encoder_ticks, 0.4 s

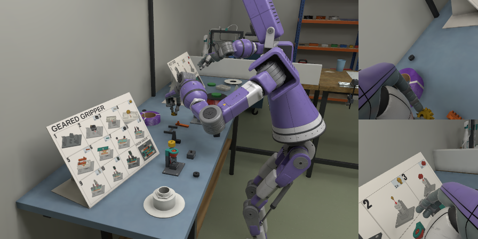R joints 108 87 -84 131 -142 76 -44, 497 -370 226, 66 24 -71, 34 -94 0, 83, tips 15 -2 124, 24 95 125, 7 96 125, -10 40 66. L joints 69 41 -47 113 49 -78 25, 510 106 92, 1 0 -100, -87 49 -1, 4, tips 15 -34 125, 15 -62 126, 6 -45 62, -10 -43 56. Torso joints 473. Base. Camera 31 1462 657, 29 -87 -39, -95 -32 0
3275,3037,1091,3539,436,2910,1545,83,15,-2,124,24,95,125,7,96,125,-10,40,66,2835,2512,1514,3337,2609,1158,2327,4,15,-34,125,15,-62,126,6,-45,62,-10,-43,56,473,0,0,2048

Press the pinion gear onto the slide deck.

3275,3037,1091,3539,436,2910,1545,82,15,-2,124,24,95,125,7,96,125,-10,40,65,2853,2439,1464,3434,2654,1115,2283,0,16,-50,120,18,-45,121,6,-45,62,-10,-43,56,473,0,0,2048
